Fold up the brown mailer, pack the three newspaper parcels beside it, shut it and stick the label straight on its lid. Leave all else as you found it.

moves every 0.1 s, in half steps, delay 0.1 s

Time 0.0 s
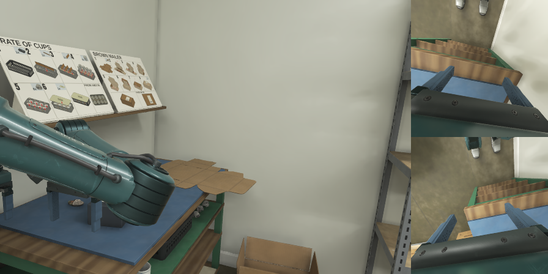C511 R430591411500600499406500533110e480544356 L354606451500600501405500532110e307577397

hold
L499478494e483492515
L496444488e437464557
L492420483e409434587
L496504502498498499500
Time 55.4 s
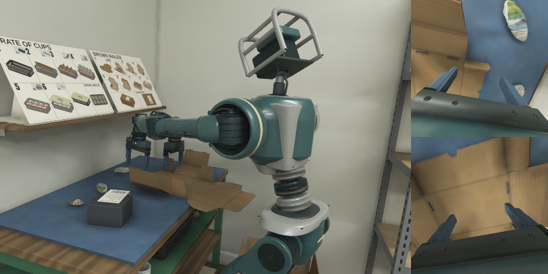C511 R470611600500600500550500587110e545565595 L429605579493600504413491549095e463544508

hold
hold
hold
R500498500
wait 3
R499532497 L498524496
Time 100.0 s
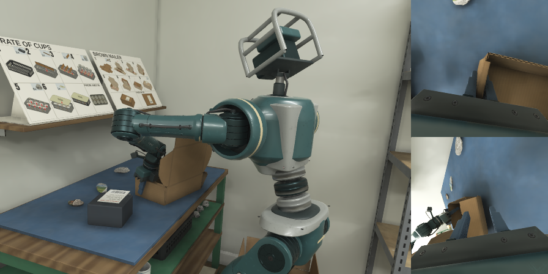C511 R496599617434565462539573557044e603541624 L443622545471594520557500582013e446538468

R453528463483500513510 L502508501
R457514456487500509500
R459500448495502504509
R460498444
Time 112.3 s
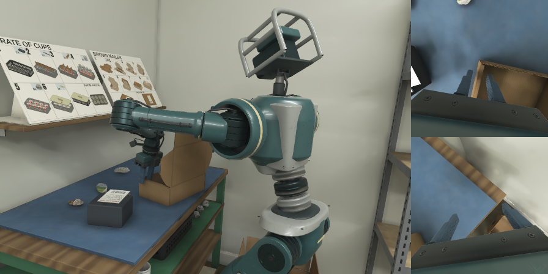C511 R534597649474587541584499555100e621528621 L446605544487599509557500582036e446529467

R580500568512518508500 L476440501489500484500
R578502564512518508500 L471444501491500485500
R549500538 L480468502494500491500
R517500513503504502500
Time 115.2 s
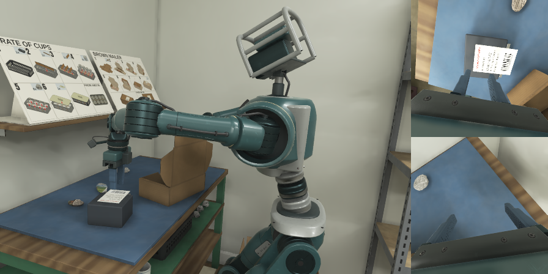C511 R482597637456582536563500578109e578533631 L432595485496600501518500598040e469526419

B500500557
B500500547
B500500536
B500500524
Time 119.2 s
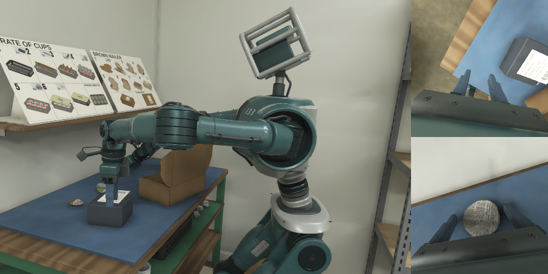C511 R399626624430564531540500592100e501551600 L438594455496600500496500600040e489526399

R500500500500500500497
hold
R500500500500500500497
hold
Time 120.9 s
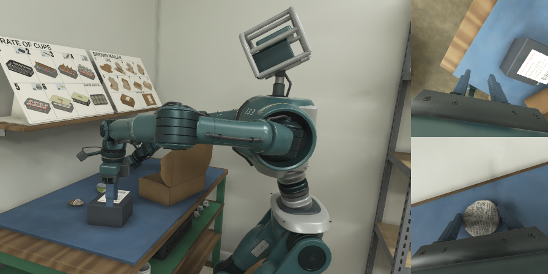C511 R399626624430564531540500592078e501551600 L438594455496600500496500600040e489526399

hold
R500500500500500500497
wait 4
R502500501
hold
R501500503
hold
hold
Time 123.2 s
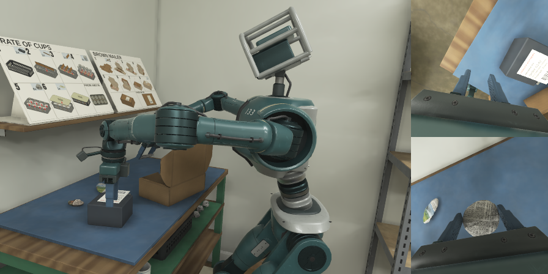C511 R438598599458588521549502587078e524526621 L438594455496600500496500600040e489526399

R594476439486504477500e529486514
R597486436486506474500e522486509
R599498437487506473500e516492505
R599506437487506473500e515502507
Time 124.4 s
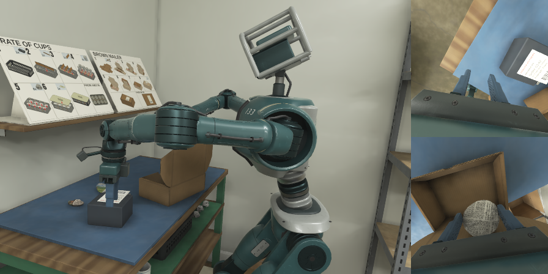C511 R486596567500600500558500582078e532524624 L438594455496600500496500600040e489526399

R499536497
R499574494
R500594493e470520491
R500590493
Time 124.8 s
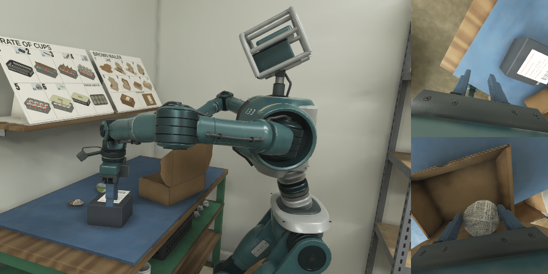C511 R486606566500600500558500582078e530527624 L438594455496600500496500600040e489526399

R500576496
R499562497e486538496
R498552499
R500544500500500500512
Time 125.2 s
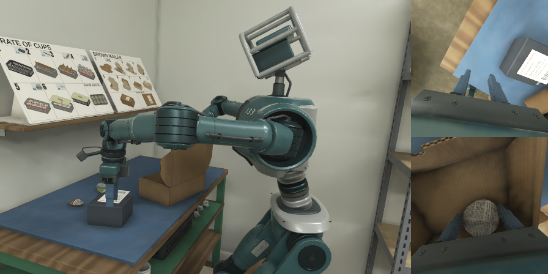C511 R486623565500600500558500582079e524534621 L438594455496600500496500600040e489526399

R500526500
R500510500
hold
hold
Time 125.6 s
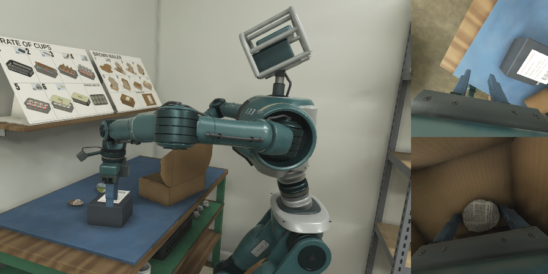C511 R486627565500600500558500582091e523536620 L438594455496600500496500600040e489526399

hold
R500454500
R500410500
R502390501
R497396505500500500491e527464510
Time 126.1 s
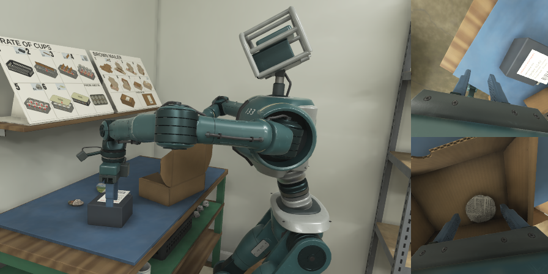C511 R486612565500600500558500582091e527531623 L438594455496600500496500600040e489526399

R471418520e517468506
R443442537500500500481
R425458552
R419464557500500500487
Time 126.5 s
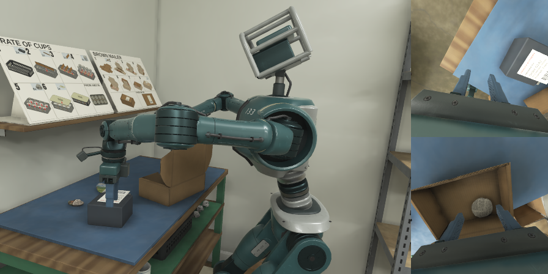C511 R476598572500600500558500582070e529526623 L438595455496600500496500600040e489526399

R415466560
R420470556500500500500
R451482533
R481494514
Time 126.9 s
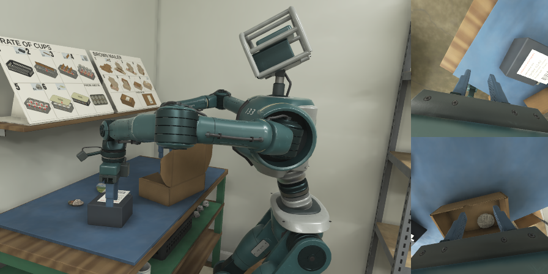C511 R461592583500600500558500582060e526525621 L438595455496600500496500600040e489526399

hold
R500500500
B500500499
B500500492
B500500480
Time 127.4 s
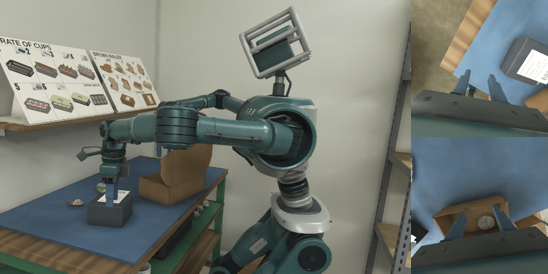C511 R461592584500600500558500582060e526525621 L438594456496600500496500600040e488526400

B500500465
B500500451
B500500440
B500500432
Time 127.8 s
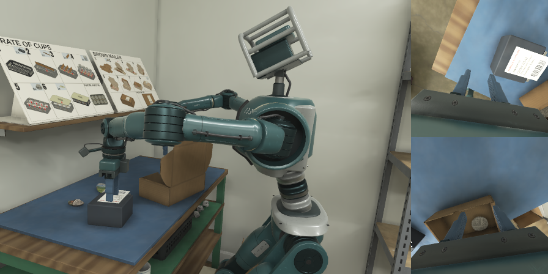C511 R472592596500600500567500574060e543525626 L434595471496600501507500600040e476526412

B500500427
B500500425
B500500427
B500500431
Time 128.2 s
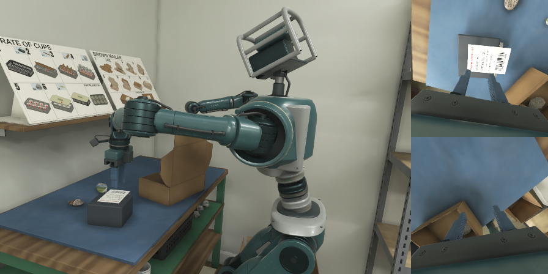C511 R492592612500600500579500561060e565525629 L432595497497600501526500597040e464526428

B500500440
B500500449
B500500462
B500500477
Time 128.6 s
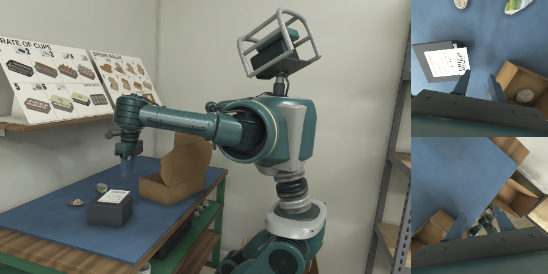C511 R517592626500600500590500544060e593525627 L435594524497600502545500590040e452526452

B500500490
hold
hold
hold
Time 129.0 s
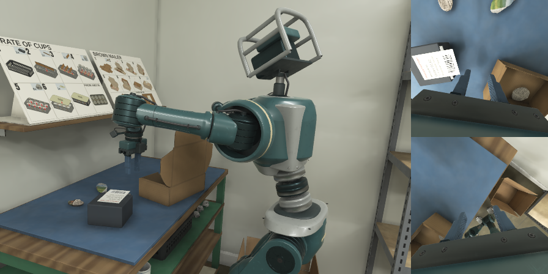C511 R521592627500600500591500541060e595525627 L436594528497600502547500588040e451526454

hold
L462514523513518513509
L423528543527536524519
L407534553533546530500
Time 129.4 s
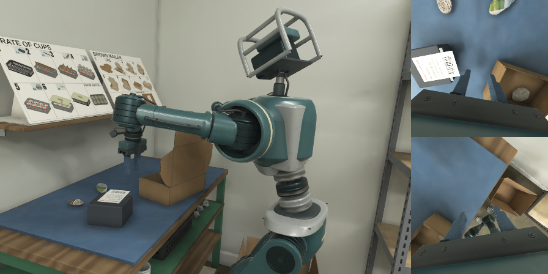C511 R521592627500600500591500541060e595525627 L433595530494600506551498586043e451527454

L405530556536546532517
L407528557536546532500
L408528555536546532510
L412528556535546531500
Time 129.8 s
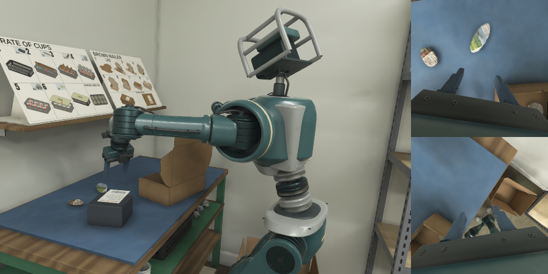C511 R521592627500600500591500541060e595525627 L412603543478590538580494560073e451538454

L417526552533542530500
L446516532522526521500
L478506512510510511500
hold
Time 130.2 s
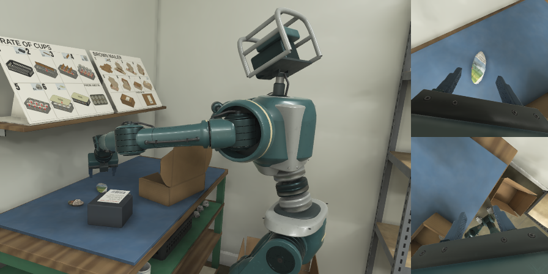C511 R520592627500600500591500541060e595525627 L398607551476577559592500538078e452548458

hold
L494532513
L489560529
L489568536
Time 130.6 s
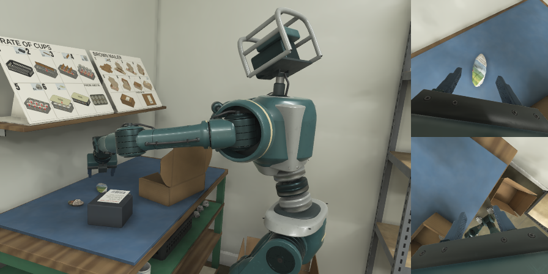C511 R521592627500600500591500541060e595525627 L397609552475577559593500538078e452549459

L487554535
L488544530
L487536527
L492522516
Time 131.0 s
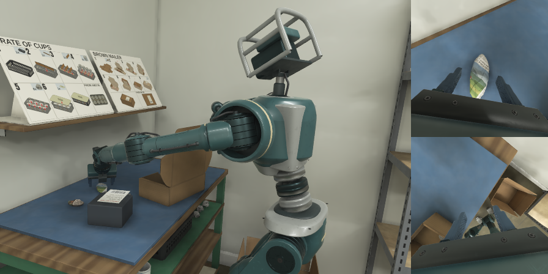C511 R521592627500600500591500541060e595525627 L395622560476577559593500538078e457559476

L498508506
hold
L500500500500500500497
hold
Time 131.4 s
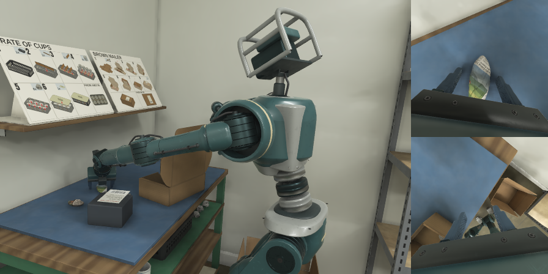C511 R520592627500600500591500541060e595525627 L394624561476577559593500538078e458560478

L500500500500500500497
hold
L500500500500500500497
hold
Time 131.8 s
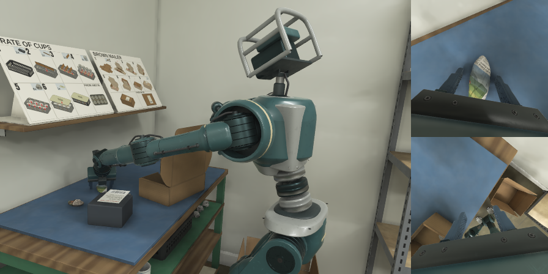C511 R521592627500600500591500541060e595525627 L394624562476577559593500538069e458560478

L500500500500500500497
hold
L500500500500500500497
hold
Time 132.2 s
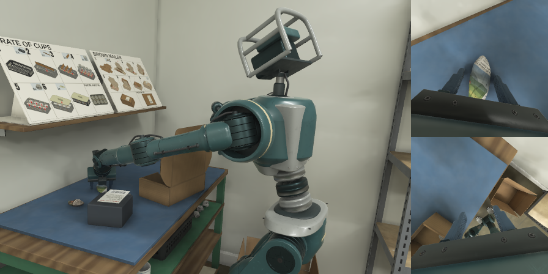C511 R521592627500600500591500541060e595525627 L394624561476577559593500538066e458560478

L500500500500500500497
hold
L500500500500500500497
hold
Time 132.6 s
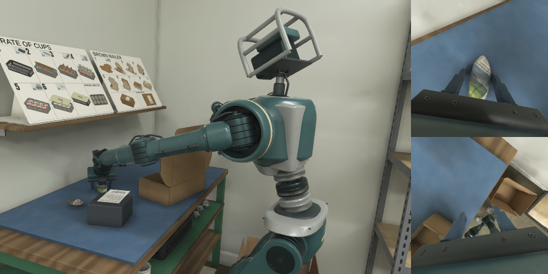C511 R521592627500600500591500541060e595525627 L394624561476577559593500538060e458560478

L500500500500500500497
hold
L500500500500500500497
hold
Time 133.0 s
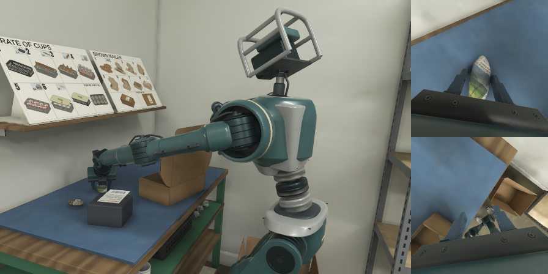C511 R521592627500600500591500541060e595525627 L394624561476577559593500538054e458560478

L500500500500500500497
hold
L500500500500500500497
hold
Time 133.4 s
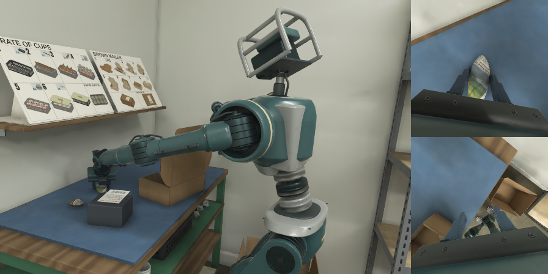C511 R521592627500600500591500541060e595525627 L394624562476577559593500538046e458560478

L500500500500500500497
hold
L500500500500500500497
hold
L500500500500500500497
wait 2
L507464500498498499500
L518428497497496498500
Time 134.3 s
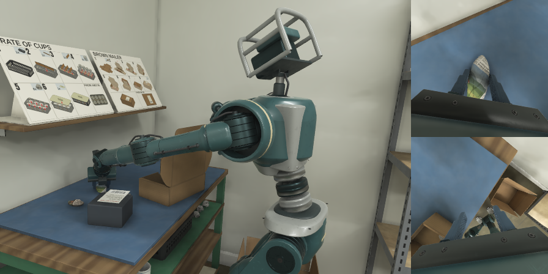C511 R520592627500600500591500541060e595525627 L395622562476577559592500538045e457558476

L532410494494492494500
L550420489489490491500e476420456
L567424488485486486500
L579430484482482484500
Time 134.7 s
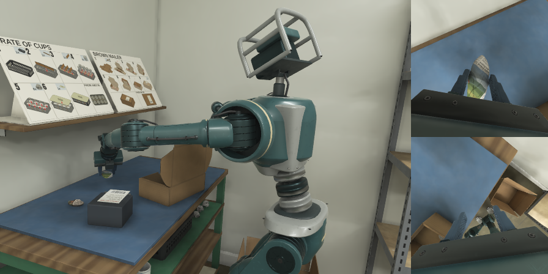C511 R521592627500600500591500541060e595525627 L402606560476581553590498544045e452546468

L587428482482480484500
L589434483481480485500
L597456481479480482500
L606480482477478481500
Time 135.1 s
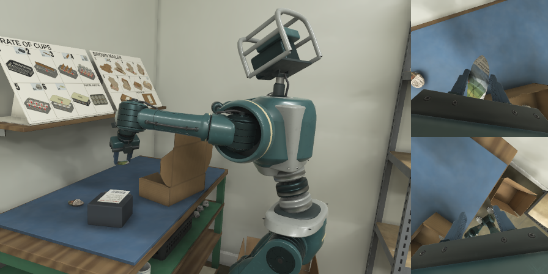C511 R521592627500600500591500541060e595525627 L421592556478590539582496557045e451531463

L614498480475476479500
L615504479473476478500
L618506478475476477500
L620506479476474478500e510480537
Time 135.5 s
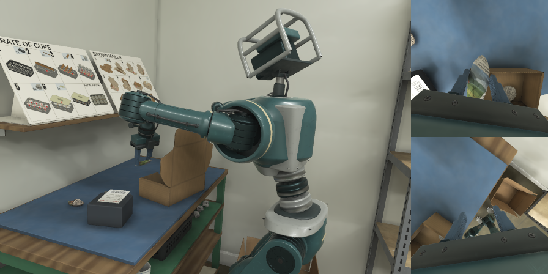C511 R521592627500600500591500541060e595525627 L444592551487597519570496571045e452524466

L619506481475474479500
L611504483475478479500
L571502488484486488500
L527502496494494494500
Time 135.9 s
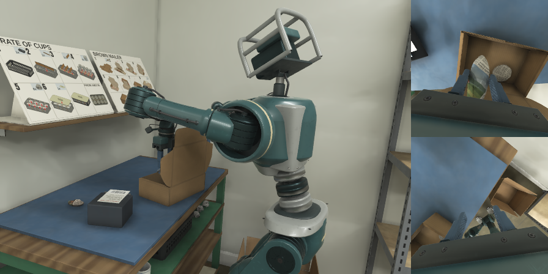C511 R521592627500600500591500541060e595525627 L468593547499600501557500582045e454521474

L503500499
hold
hold
hold
L502540501
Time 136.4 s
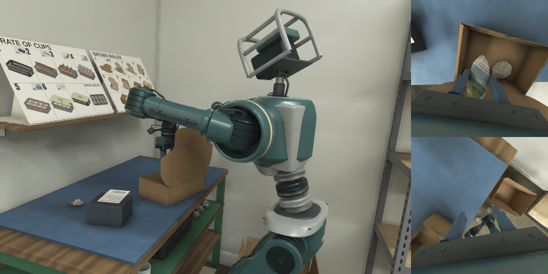C511 R521592627500600500591500541060e595525627 L469593547500600500556500583045e455521475

L502578501
L503598499
L502592501
L502584501
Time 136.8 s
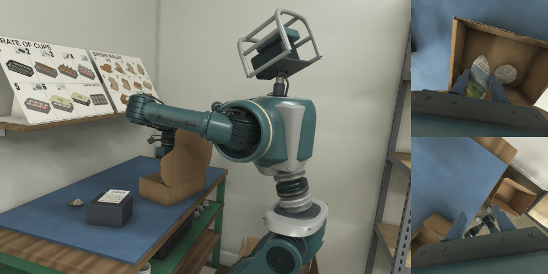C511 R520592627500600500591500541060e595525627 L469606547500600500556500583045e454528477

L502570501
L500556500
L501546498500500500512
L498528499
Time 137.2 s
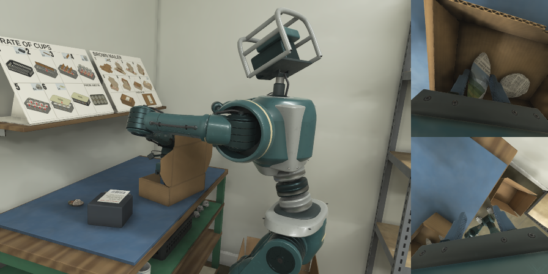C511 R521592627500600500591500541060e595525627 L470621547500600500556500583046e455537480

L500510500
hold
hold
hold
